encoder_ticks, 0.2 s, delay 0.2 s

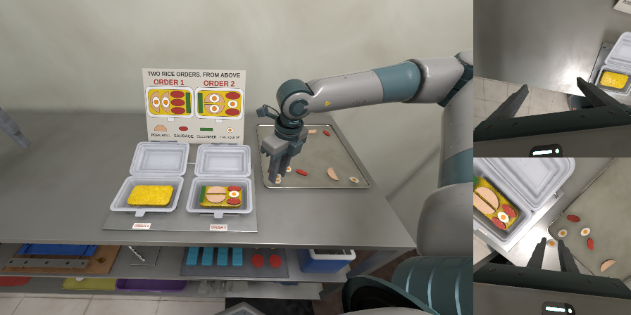R joints 109 57 -110 131 -85 81 55, 459 -275 895, 0 0 -100, 30 -95 0, 31. L joints 112 52 -97 81 101 -102 29, 646 427 1053, 0 0 -100, 0 -100 0, 128. Torso joints 618. Base. Head -19 44. Camera 133 -27 1347, 68 -23 -69, -32 -95 0
3291,2692,797,3538,1083,2964,2669,31,3320,2642,944,2967,3203,886,2379,128,618,0,0,2048,1833,2544

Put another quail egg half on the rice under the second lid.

3284,2500,824,3520,1108,2921,3077,30,3321,2642,944,2967,3204,885,2379,128,617,0,0,2048,1833,2544
